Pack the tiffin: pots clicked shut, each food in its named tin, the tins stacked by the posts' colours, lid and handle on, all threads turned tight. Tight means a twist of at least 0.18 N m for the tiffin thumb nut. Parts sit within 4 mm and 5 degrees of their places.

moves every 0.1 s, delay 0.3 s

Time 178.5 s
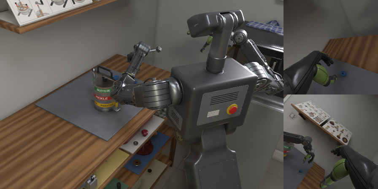C534 R582647599435571528435429528096t515487623i521605624m504606625r487607621l473601604e676680549 L505705619497600507537508407038t515480624i524427625m506426625r490460566l479461560e492681524

hold
hold
L500499498
L500500498
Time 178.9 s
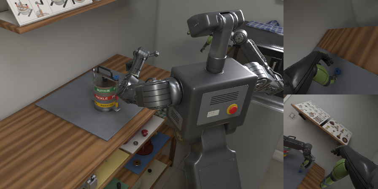C534 R582647599435571528435429528096t515487623i521605624m504606625r487607621l473601604e676680549 L505716621500600500545500411038t515480624i524427625m506426625r490460566l479461560e495682526

L500505498
L500511498
L500517498
L500519498t500494500i500506500m500506500
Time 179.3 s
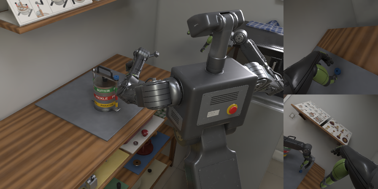C534 R582647599435571528435429528096t515487623i521605624m504606625r487607621l473601604e676680549 L505716621500600500545500411038t515480624i524427625m506426625r490460566l479461560e495683525

L500514498t500488500i500512500m500512500
L500507499t500488500i500512500m500512500
L500503499t500496499i500502499m500502499
Lt501493498i499502499m500501499r500500498l500499498
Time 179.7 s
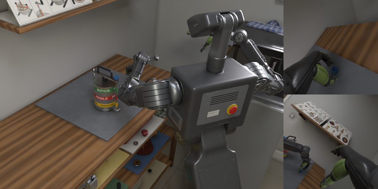C534 R582647599435571528435429528096t515487623i521605624m504606625r487607621l473601604e676680549 L505724621500600500545500411033t515477624i524430625m506429625r490460566l479461560e496685524

Lt502487496i499504498m500503498r500500497l501500497
Lm500505498l501499497
Lt501489497i499506498m500506498r500500497l501499497
Lr500500497
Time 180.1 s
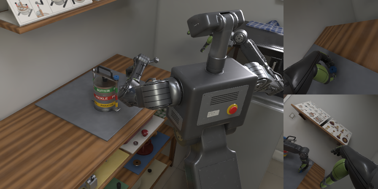C534 R582647599435571528435429528096t515487623i521605624m504606625r487607621l473601604e676680549 L505725621500600500545500411020t515471624i524435625m506435625r490460565l478461559e497686524

Lr500500497l500500498
L499496498i499506499r500500497l500500498
L499492498
L499486499r500499497l500499498
